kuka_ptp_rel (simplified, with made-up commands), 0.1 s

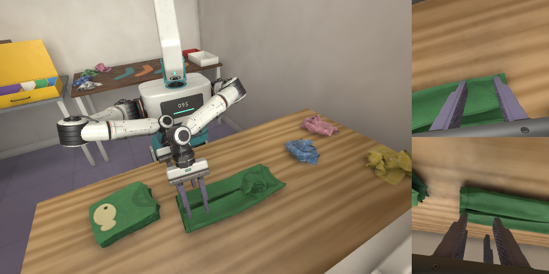R joints 111 36 -106 138 -128 86 -75, 467 -115 865, 75 1 -67, -2 100 0, 47. L joints 114 -12 -111 61 -84 70 68, 582 -113 867, 47 -1 -88, -10 -99 -4, 48. Torso joints 195. Base. Camera 964 -216 1450, -76 29 -59, 40 91 -6

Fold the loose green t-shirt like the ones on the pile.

L: PTP_REL {A1 -2.30, A2 0.61, A3 3.52, A4 0.01, A5 -3.94, A6 2.35, A7 -0.03}
